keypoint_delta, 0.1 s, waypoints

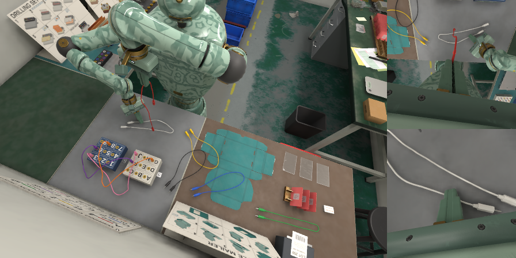R -234 858 475, 27 88 -38, -81 0 -59, 0. L -137 477 417, 0 100 0, -86 0 51, 2. Base. Camera 875, 5 89 45, 100 -6 0

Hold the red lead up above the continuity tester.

R501501500499501502499502502 L500500500504500498496500503 B500500500
